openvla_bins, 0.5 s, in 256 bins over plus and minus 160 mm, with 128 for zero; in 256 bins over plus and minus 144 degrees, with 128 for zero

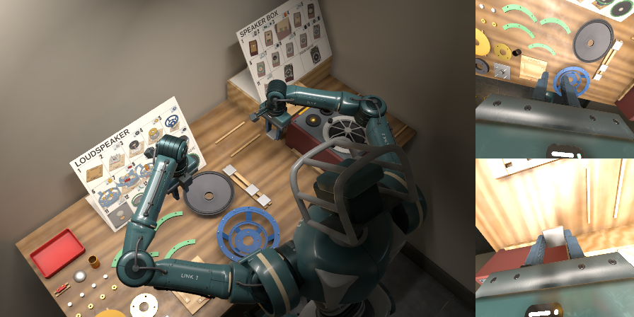R 129 -92 1632, 2 59 81, -69 -58 44, 39. L -165 96 1315, 0 58 81, 69 -59 42, 26. Base. Camera 1430, 0 -59 -81

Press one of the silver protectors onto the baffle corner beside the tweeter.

187 77 146 128 128 127 0 128 128 128 128 128 128 60 128 128 128
